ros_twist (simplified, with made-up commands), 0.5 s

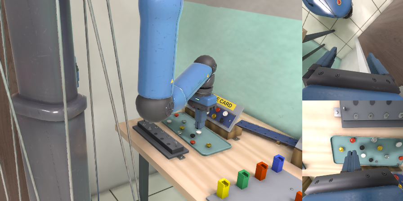R 356 -264 80, 0 -1 -100, 42 91 -1, 3. L 371 342 136, 0 0 -100, 5 100 0, 94. Base. Camera -652 -490 617, 84 36 -40, 39 -92 2

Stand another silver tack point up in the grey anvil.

right_twist: {linear: {x: -0.079, y: 0.220, z: -0.006}, angular: {x: 0.00, y: 0.00, z: 0.00}}
right_gripper: {position: 0.000}
left_twist: {linear: {x: 0.000, y: 0.000, z: 0.000}, angular: {x: 0.00, y: 0.00, z: 0.00}}
left_gripper: {position: 0.094}
cmd_vel: {linear: {x: 0.000, y: 0.000}, angular: {z: 0.000}}
